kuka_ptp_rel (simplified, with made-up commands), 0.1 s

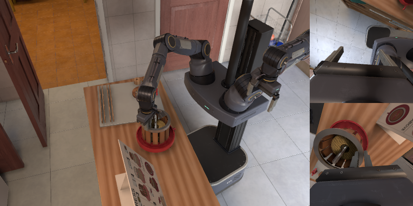R joints -22 67 16 52 -33 77 -74, 572 66 179, -1 -1 -100, 90 43 -1, 15. L joints -4 -33 -10 110 -25 100 -10, 180 360 404, 0 0 -100, 0 -100 0, 110. Torso joints 531. Base. Camera 1014 874 1233, -37 -62 -69, -85 52 0

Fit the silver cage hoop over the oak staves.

R: PTP_REL {A1 -0.13, A2 0.99, A3 -0.07, A4 -1.42, A5 0.13, A6 1.07, A7 -0.39}
R: GRIP(0.0)
